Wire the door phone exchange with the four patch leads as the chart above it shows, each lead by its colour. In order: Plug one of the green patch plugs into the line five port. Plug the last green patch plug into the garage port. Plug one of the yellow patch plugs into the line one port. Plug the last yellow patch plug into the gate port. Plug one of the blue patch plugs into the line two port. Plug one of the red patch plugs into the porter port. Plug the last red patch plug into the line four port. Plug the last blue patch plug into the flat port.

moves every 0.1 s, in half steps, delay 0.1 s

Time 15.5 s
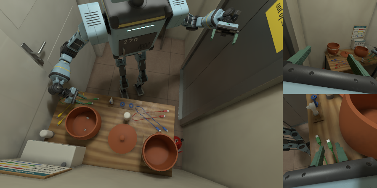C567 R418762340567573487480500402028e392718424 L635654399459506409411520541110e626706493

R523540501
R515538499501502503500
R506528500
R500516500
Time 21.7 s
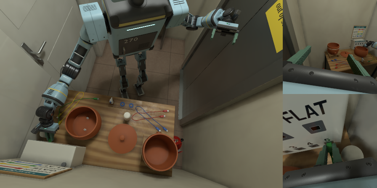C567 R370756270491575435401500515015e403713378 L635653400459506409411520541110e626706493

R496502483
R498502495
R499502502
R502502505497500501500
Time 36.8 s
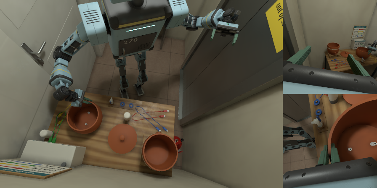C567 R432747338555583503484514402008e384710412 L635653399459506409411520541110e626706492

R515492562e505508558
R514492559
R513492554
R511494543
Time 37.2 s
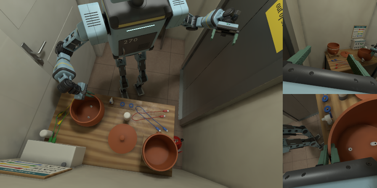C567 R435747351555583504485515402008e385711423 L635653399459506409411520541110e626706493

R509498531
R505498519
hold
hold
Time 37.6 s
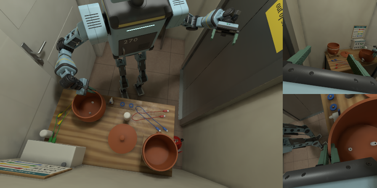C567 R436748355555583504485514402008e385711427 L635654399459506409411519541110e626706493

hold
R500500500500500500500
hold
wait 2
R499500502498500499524
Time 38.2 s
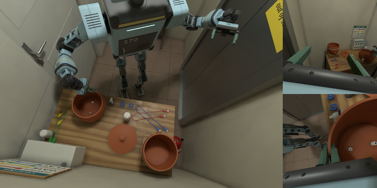C567 R436747355555583504485515402008e385711427 L635654399459506409411519541110e626706493

hold
hold
hold
hold
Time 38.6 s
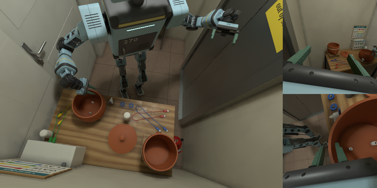C567 R435748355556583504485514402032e385711427 L635654399459506409411519541110e626706493

hold
R500494500497498501500
R500478500496498500500
R496462500
R493448502
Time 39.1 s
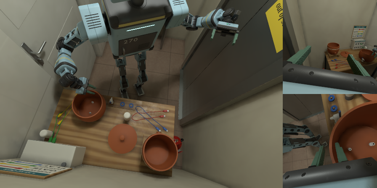C567 R435742355555583502486512402032e384710427 L635654399459506409411519541110e626706493

R489444500500502500497
R483446500500506500500
R467456502498518499500
R444476502496538499500
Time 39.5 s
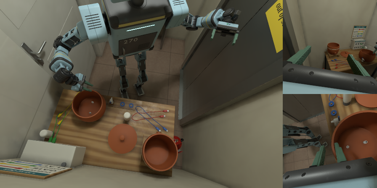C567 R431731355555583498479511403029e382708429 L635654399459506409411519541110e626706493

R427494500496554499500
R421504493496560500500
R422508485496560500505e537522549
R427516472497560501500
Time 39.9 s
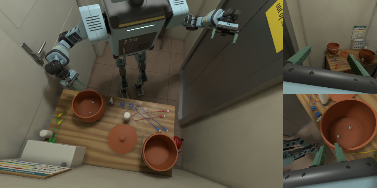C567 R414731354550582472440509420032e389711442 L635654399459506409411519541110e626706493

R431522458497562503500
R434526449496562505500
R436528443496560505500
R437530441495560502500
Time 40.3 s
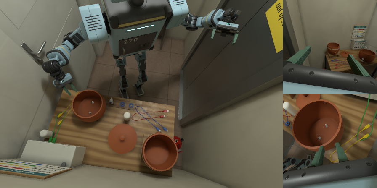C567 R399737343529582451411506456034e394716443 L635653399459506409411520541110e626706493

R437532441495560502500e529534470
R437532441496562505500e530536462
R438530444496562505500e530534456
R439530448496560505500e534534451
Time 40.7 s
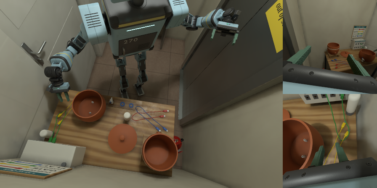C567 R385744331502581441400503501034e400724435 L635654399459506409411519541110e626706493

R441532453496560505500
R443540459496558505500
R449542465499552504500
R462538477499540504500e523516462
